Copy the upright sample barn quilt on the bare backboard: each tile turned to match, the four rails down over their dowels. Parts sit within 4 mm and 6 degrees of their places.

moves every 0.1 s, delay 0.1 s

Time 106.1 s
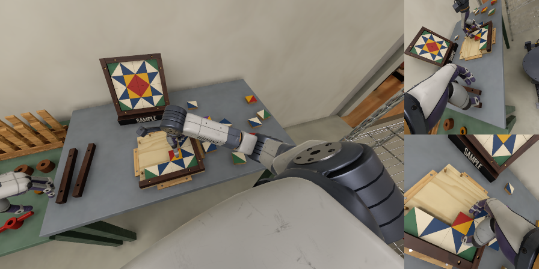C552 R474640341508596474471528592063t515507624i524586625m507586625r490540566l478539559e555614323 L384617282500600500435499424038t515480625i524426625m506427625r490460566l479461559e369563185 E465552

R557494502503499501500
R561499503503498501500
R562500503503498501500
R562500503504498501500e575456485
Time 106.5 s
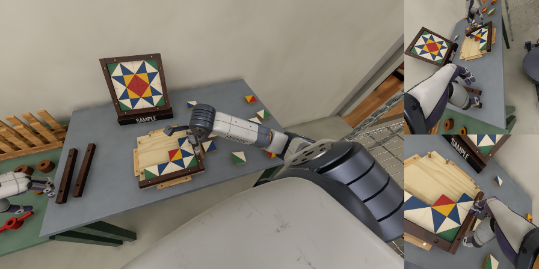C552 R495637342507597478469523592064t515507624i524586625m507586625r490540566l478539559e576609320 L384617282500600500435499424038t515480625i524426625m506427625r490460566l479461559e369563185 E465552

R561500502504499501500
R552499502503499501500
R542499501502499501500
R536500502502499501500e535427499
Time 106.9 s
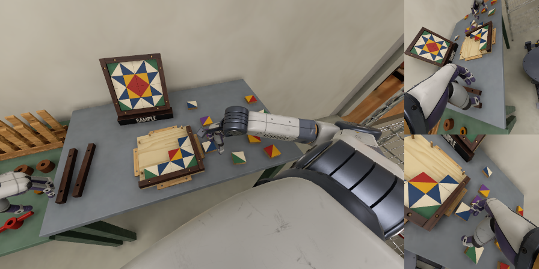C552 R517637343505598483467518593064t515507624i524586625m507586625r490540566l478539559e603589314 L384617282500600500435499424038t515480625i524426625m506427625r490460566l479461559e369563185 E465552

R532500503502500501500e520405514
R524500502502499501500e498392531
R518500500e481404531
R516500499e478427521
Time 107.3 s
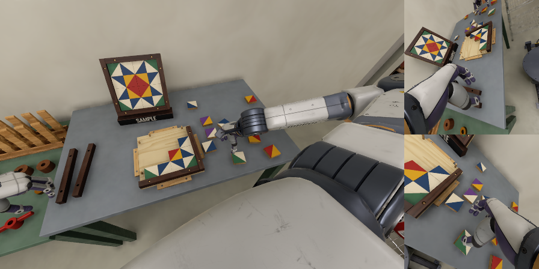C552 R529637343504599486465515593064t515507624i524586625m507586625r490540566l478539559e612555319 L384617282499600500435499424038t515480625i524426625m506427625r490460566l479461559e369563185 E465552

R519499501500500500500e483445509
R521499501501500500500e486459503
R523500501502499501500e491466498
R535500502502499501500
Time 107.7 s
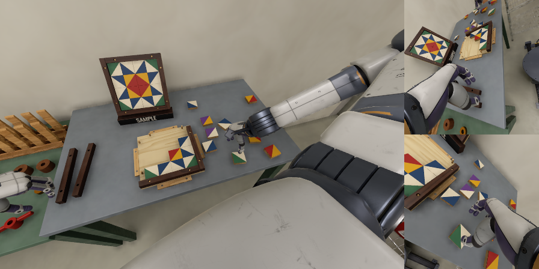C552 R536637343504599487465514593064t515507624i524586625m507586625r490540566l478539559e605531324 L384617282500600500435499424038t515480625i524426625m506427625r490460566l479461559e369563185 E465552

R548500503503499501500
R559499503504499501500
R561500502504498501500
R562501502503498501500
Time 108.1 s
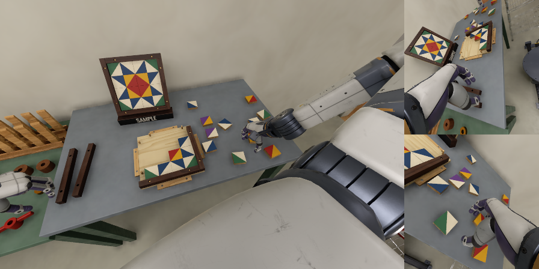C552 R555637345502600491463509593064t515507624i524586625m507586625r490540566l478539559e606518317 L384617282500600500435499424038t515480625i524426625m506427625r490460566l479461559e369563185 E465552

R560504501503499501500
R551512500503499501500
R538520500504499501500
R523524500504498500500
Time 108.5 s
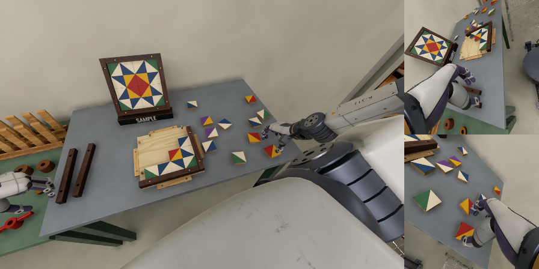C552 R576639346500600496461504592064t515507624i524586625m507586625r490540566l478539559e614517302 L384617282500600500435499424038t515480625i524426625m506427625r490460566l479461559e369563185 E465552

R512523500504498500500
R505515500
hold
hold
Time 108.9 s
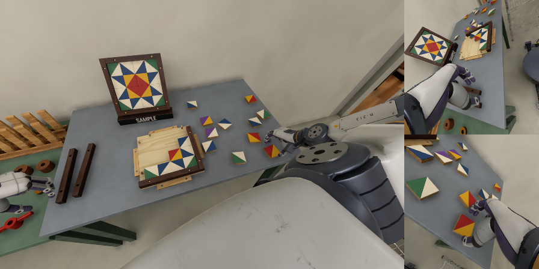C552 R580647346500600500459500591064t515507624i524586625m507586625r490540566l478539559e620526298 L384617282500600500435499424038t515480625i524426625m506427625r490460566l479461559e369563185 E465552

hold
hold
R499505499
R499511499500501501500e499508508
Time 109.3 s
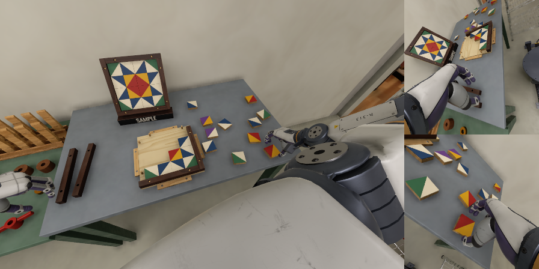C552 R580647346500600500459500591064t515507624i524586625m507586625r490540566l478539559e620526298 L384617282499600500435499424038t515480625i524426625m506427625r490460566l479461559e369563185 E465552

R499514499e500511508
R500513500
R500508500e503510499
Re506508491
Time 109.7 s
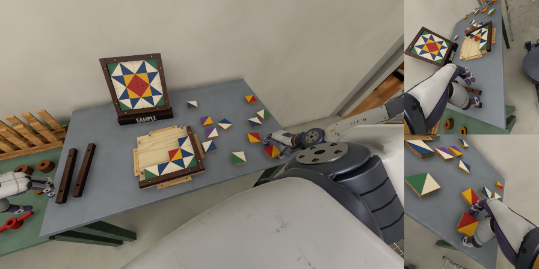C552 R580652345499600500460500592064t515507624i524586625m507586625r490540566l478539559e620530301 L384617282499600500435499424038t515480625i524426625m506427625r490460566l479461559e369563185 E465552

Re507508487
R500500500e507509486
Re506507488
Re506508487
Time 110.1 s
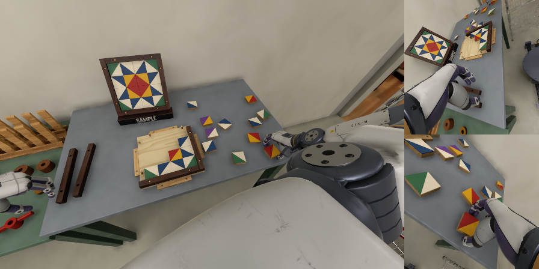C552 R580652345499600500460500592064t515507624i524586625m507586625r490540566l478539559e622533297 L384617282500600500435499424038t515480625i524426625m506427625r490460566l479461559e369563185 E465552

Re506507487
Re506509486
Re505507488
Re504506490
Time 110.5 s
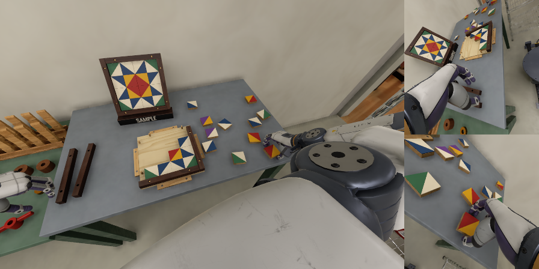C552 R580652345499600500460500592064t515507624i524586625m507586625r490540566l478539559e624536292 L384617282500600500435499424038t515480625i524426625m506427625r490460566l479461559e369563185 E465552

R500500500t500506500i500496500m500496500e504508489
R500501500t500507500i500494500m500495500
R500503500m500495500
Rt500505500i500495500m500495500
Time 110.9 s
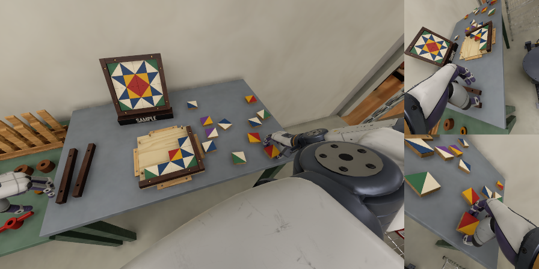C552 R580653345499600500460500592054t515512624i524581625m506582625r490540566l478539559e626539288 L384617282500600500435499424038t515480625i524426625m506427625r490460566l479461559e369563185 E465552

R500502500i500495500m500495500
Rt500501500i499499500m500499500
Rt501507500i499498500m500498500r500500499l501500499
R500494499t501512499i499496500m500496499r500500497l501500497
R500486500t501514499i500494500m500495499
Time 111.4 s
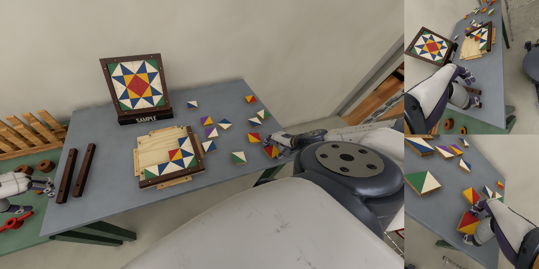C552 R580653345499600500460500592051t515514624i524580625m507580625r490540565l479539559e626540288 L384617282500600500435499424038t515480625i524426625m506427625r490460566l479461559e369563185 E465552

R493476500500495500500i500492499m500493498r500500497l501500497
R484469501500488500500t500513498r500500497
R469472502500483500500i499492499l500500498
R455481503500482500500r500500497l500500498
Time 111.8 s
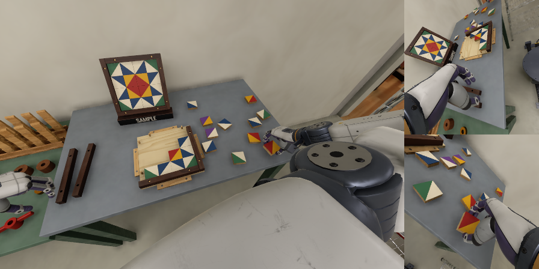C552 R576643346500600500451500587049t515515624i524579625m507579625r490540561l479539555e625532288 L384617282499600500435499424038t515480625i524426625m506427625r490460566l479461559e369563185 E465552

R444491503500482500500
R441497503500482500500t501514498r500501497l500501498
R441499503500483500500
R441500503500483500500
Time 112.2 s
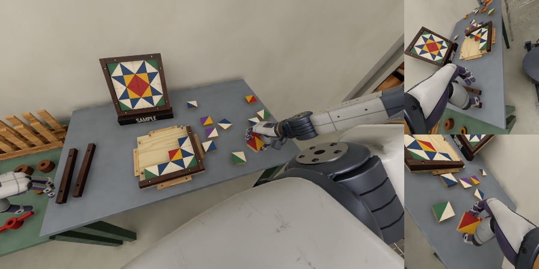C552 R555640346500600500432500573049t514515624i524579625m507579625r490541558l479540553e619528301 L384617282499600499435499424038t515480625i524426625m506427625r490460566l479461559e369563185 E465552

R441500503500483501500r500501498l500501499
R442500503500483501500
R442499504500483500500e489539525
R443499504501483500500t502514498r499501499l500501499e497561513
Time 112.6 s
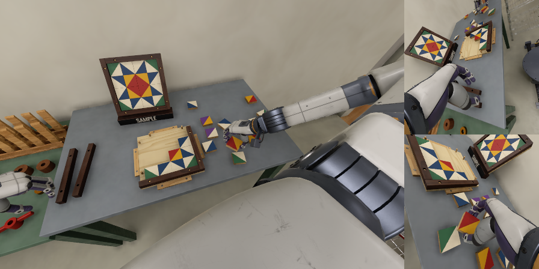C552 R533640348500600500417500556049t514515624i524579625m507579625r490542556l478541552e612535316 L384617282499600499435499424038t515480625i524426625m506427625r490460566l479461559e369563185 E465552

R444499504500483501500e501584501
R444499503500483501500
R441499502500482501500
R439499502501481500500
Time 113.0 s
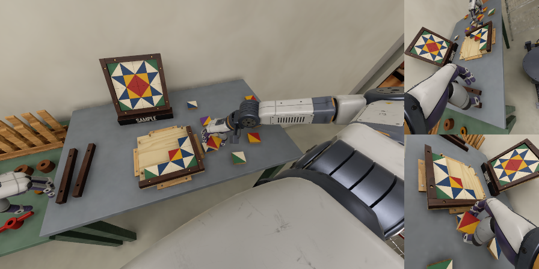C552 R511640349500600499407500536049t515515624i524579625m507579625r490542556l478542551e610564319 L384617282499600500435499424038t515480625i524426625m506427625r490460566l479461559e369563185 E465552

R438500503501481500500
R439500503500482500500
R440499502500482500500
R441499502500482500500
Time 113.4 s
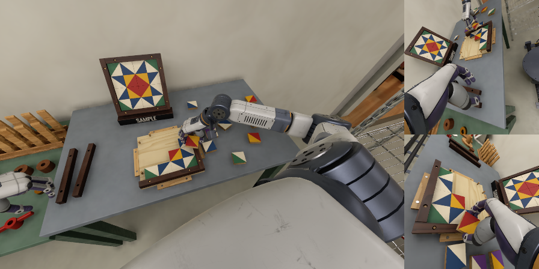C552 R487640350500600499401500512049t515515624i524579625m507579625r490542556l478542551e592592324 L384617282499600499435499424038t515480625i524426625m506427625r490460566l479461559e369563185 E465552

R445500502501482501500
R453502502501482501500
R463504502501482500500
R473507501500483500500
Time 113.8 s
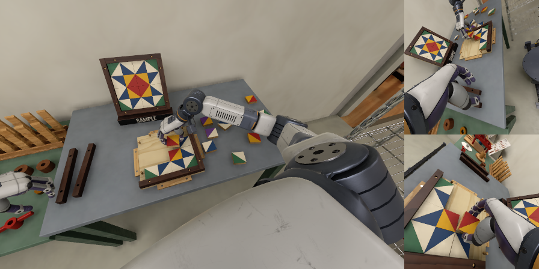C552 R467640351500600500401500487049t515515624i524579625m507579625r490542556l478542551e570601331 L384617282499600499435499424038t515480625i524426625m506427625r490460566l479461559e369563185 E465552

R483507501500486501500
R492505500500492501500t500514498i500493499m499494499r500501500
R498501500
hold
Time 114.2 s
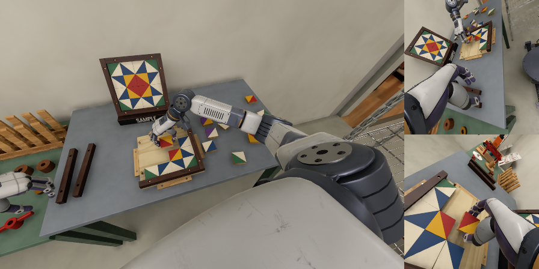C552 R461643351499600500404499471049t515515624i524579625m506579625r490543556l478542551e559602333 L384617282499600499435499424038t515480625i524426625m506427625r490460566l479461559e369563185 E465552

R501499500500500500500
R500501500
R501505500
R502510499
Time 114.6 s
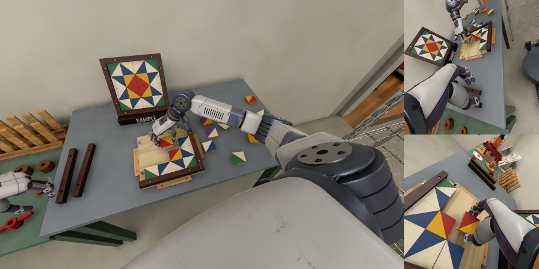C552 R461643351499600500404499471049t514515624i524579625m506579625r490543556l478542551e559602334 L384617282499600500435499424038t515480625i524426625m506427625r490460566l479461559e369563185 E465552

R502514499
R501515499
R500513499
R500510498
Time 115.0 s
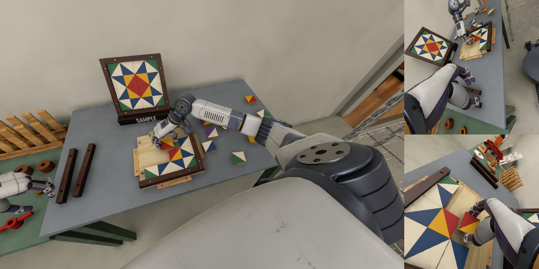C552 R461648351500600500404499471049t514515624i524579625m506579625r490543556l478542551e559604332 L384617282499600500435499424038t515480625i524426625m506427625r490460566l479461559e369563185 E465552

R501506497
R501504497t501511499i499495500m500495500
R502502498t500504500i500498500m500498500
R502501500500501499500t500499500i500501500m500501500
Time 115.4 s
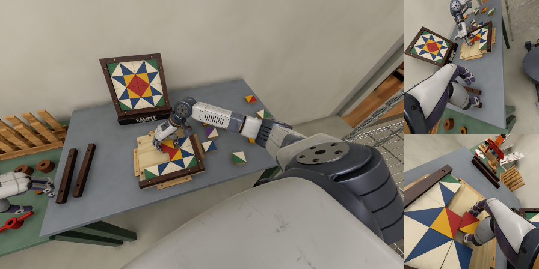C552 R461650350499600500404499471050t514515624i524579625m506580625r490543556l478542551e560605331 L384617282499600500435499424038t515480625i524426625m506427625r490460566l479461559e369563185 E465552

R502501500500501498500t500497500i500503500m500503500
R500500501501500496500t500495500i500505500m500505500
R498497500503499490500t501495500i500505500m500505500r500499502l500499501
R496493500505499485500t501497500i500503500m500502500r500498506l501498505
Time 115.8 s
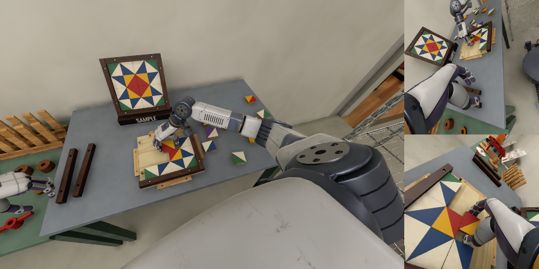C552 R462650350503600501404503471058t514511624i524583625m506584625r490543556l478542551e560604332 L384617282499600500435499424038t515480625i524426625m506427625r490460566l479461559e369563185 E465552

R496492500506499482500r500499504l501498504
R498493501506500482500r500497504l501499506
R505495502504500487500r500498504
R511497504l500500504
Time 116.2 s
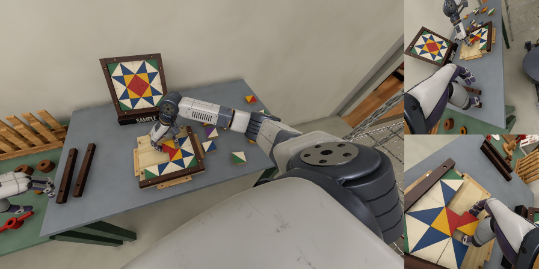C552 R462648350526596508408527472062t515509624i524585625m506585625r490540562l479539557e551601336 L384617282499600499435499424038t515480625i524426625m506427625r490460566l479461559e369563185 E465552

R515499505
R513500504r500500502
R508500502r500501502
hold
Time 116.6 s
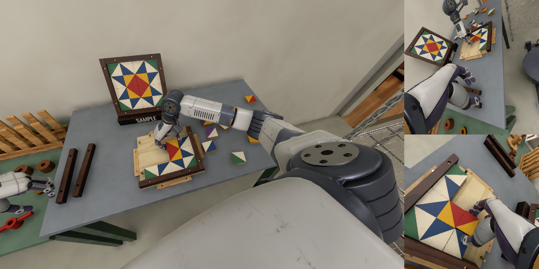C552 R467647352528596509409530472062t515509624i524585625m506585625r490539565l478540560e552599337 L384617282499600500435499424038t515480625i524426625m506427625r490460566l479461559e369563185 E465552

hold
hold
hold
R497499500
R495496499
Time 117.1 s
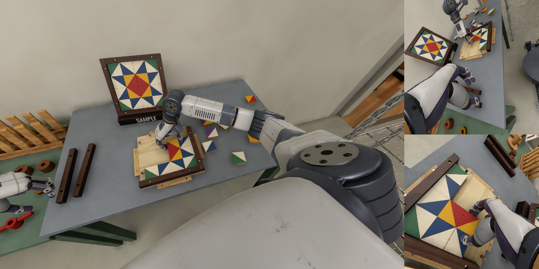C552 R467647352528596509409530472062t515509624i524585625m506585626r490540566l478540560e553599337 L384617282499600500435499424038t515480625i524426625m506427625r490460566l479461559e369563185 E465552

R495488499
R500480500500501501500t500499500i500501500m500501500
R515476502500502502500
R532479504500503503500
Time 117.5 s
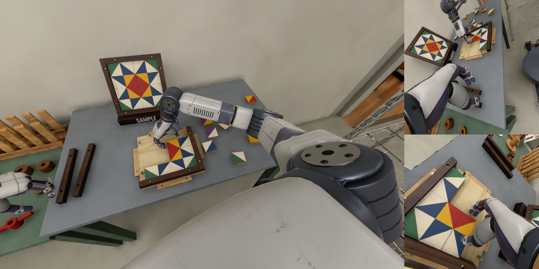C552 R466643352528596509409529472062t515508624i524585625m506585626r490540566l478540560e552598338 L384617282500600500435499424038t515480625i524426625m506427625r490460566l479461559e369563185 E465552

R548487507500503504500m500501500
R557494508499504504500
R562499509499504504500
R562500508499504504500
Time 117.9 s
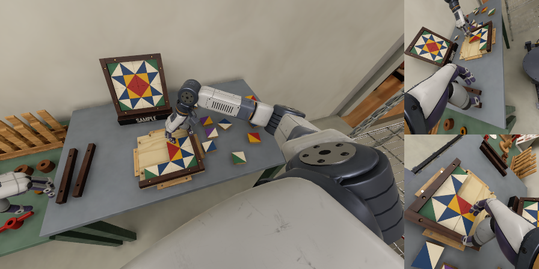C552 R482637354523597508406525476063t515508624i524586625m506586625r490540566l478540560e570594336 L384617282500600500435499424038t515480625i524426625m506427625r490460566l479461559e369563185 E465552

R562500508499504504500
R561500508499504504500
R561500509499504504500
R562500509499504504500
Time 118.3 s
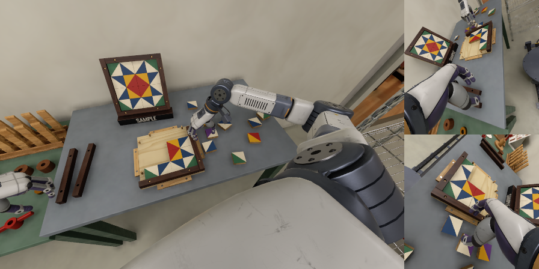C552 R506637357518598505404519481064t515508624i524586625m506586625r490540566l478540560e594583328 L384617282500600500435499424038t515480625i524426625m506427625r490460566l479461559e369563185 E465552

R562500509499504504500
R561500508499504505500
R561500509499504505500
R561500509499504504500
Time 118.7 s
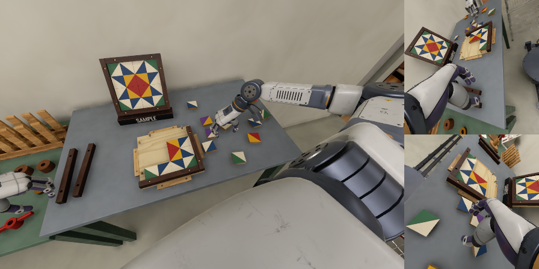C552 R530637360512599503402513486064t515508624i524586625m506586625r490540566l478540560e610560321 L384617282500600500435499424038t515480625i524426625m506427625r490460566l479461559e369563185 E465552

R560501509499504504500
R557503509499504504500
R548511508499504504500
R537520505499504504500
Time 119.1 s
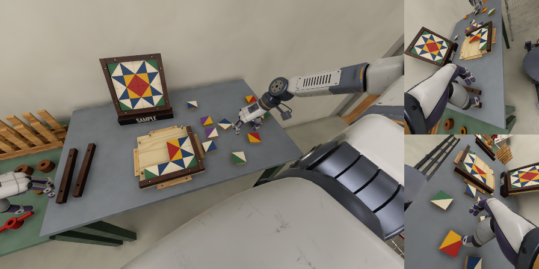C552 R553638364507600502401507491064t515508624i524586625m506586625r490540566l478540560e612538317 L384617282500600500435499424038t515480625i524426625m506427625r490460566l479461559e369563185 E465552

R522524502499504504500
R511522501499503504500
R504514501499502503500
hold
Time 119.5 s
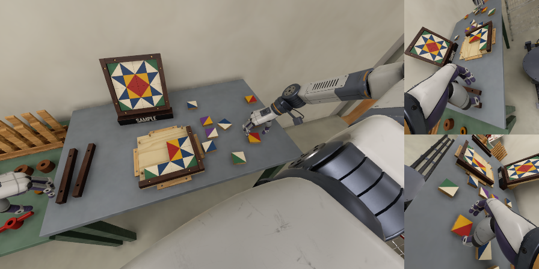C552 R563645365501600501400501497064t515508624i524586625m506586625r490540566l478540560e613541316 L384617282499600500435499424038t515480625i524426625m506427625r490460566l479461559e369563185 E465552

hold
hold
hold
hold
R499505499
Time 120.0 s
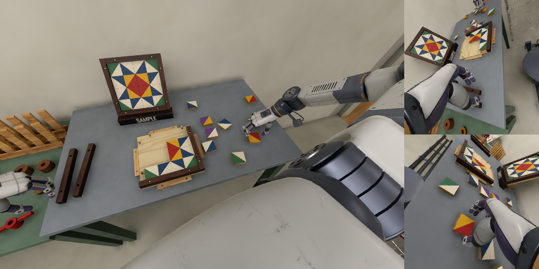C552 R564647365500600500400500497064t515508624i524586625m506586625r490540566l478540560e613543317 L384617282499600500435499424038t515480625i524426625m506427625r490460566l479461559e369563185 E465552

R499510498
R499514498
R500513500t500506500i500495500m500495500
R500510501
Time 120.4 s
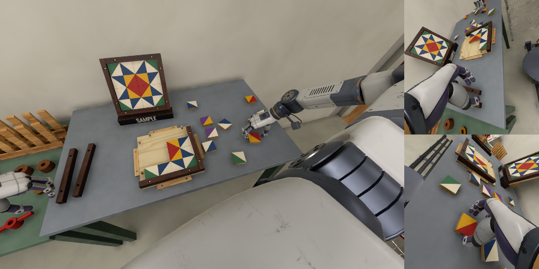C552 R563651365500600500400500497063t515508624i524586625m506586625r490540566l478540560e613545317 L384617282499600500435499424038t515480625i524426625m506427625r490460566l479461559e369563185 E465552

R500507501i500495500m500495500
Rt500504500i500495500m500495500
Rt500504500i500495500m500495500
Rt500501500i499500500m500499500
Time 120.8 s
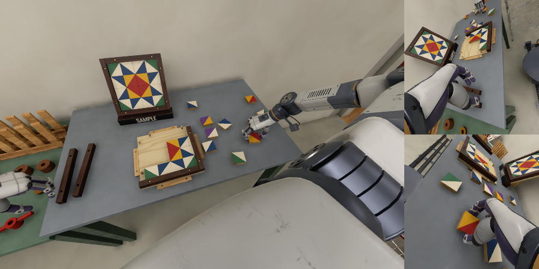C552 R563653365500600500400500497052t515513624i524580626m506580626r490540566l478540560e613548318 L384617282499600500435499424038t515480625i524426625m506427625r490460566l479461559e369563185 E465552

R501499500t501506500i499499500m500498499r500500499l501500499
R501493500t501511499i499496500m500496499r500500497l501500497
R499484499t501513498i500494499m500494498
R492474498500498500500r500500497l501500497
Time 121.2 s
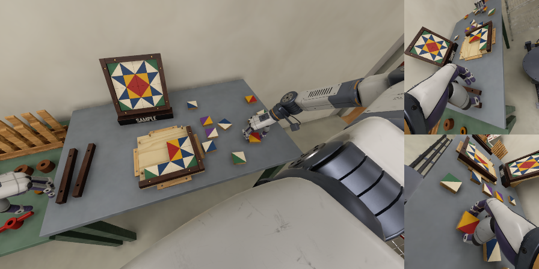C552 R564652365500600500400500497050t515515624i523580626m506580625r490540564l479540558e613547317 L384617282499600500435499424038t515480625i524426625m506427625r490460566l479461559e369563185 E465552

R483469495500497500500t500513498i500492499m500492498r500500497
R469474491500497500500m500493499l500500498
R456481488500497500500r500500497l500500498
R447491486499497500500
